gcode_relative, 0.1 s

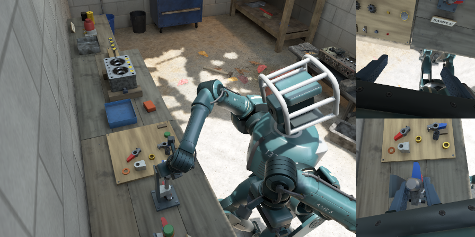R 485 -50 989, 12 -57 -82, -98 -21 0, 31. L 329 332 1155, 0 0 -100, 0 -100 0, 110. Base. Camera 642 637 1844, -22 -73 -65, -96 29 0

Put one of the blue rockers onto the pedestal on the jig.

T1 G91 G1 X0.0 Y0.3 Z-10.7 A-2.5 B-0.5 C0.0 S24.9
